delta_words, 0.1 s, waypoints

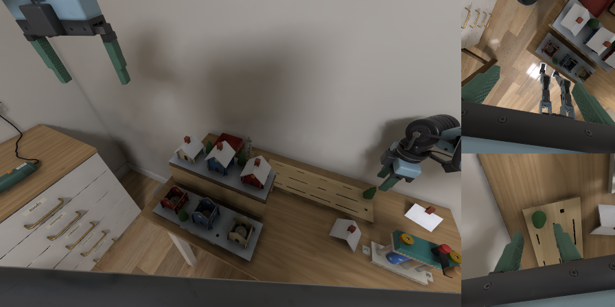R 494 491 346, 4 100 0, -42 1 -91, 46. L -266 153 354, 0 100 0, 100 0 -5, 110. Base. Camera 1414, 0 72 69, 100 0 0

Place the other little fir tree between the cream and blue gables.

R down 13 near 1 tipaway 1 tipleft 2 L left 1 tipaway 0 B500500501
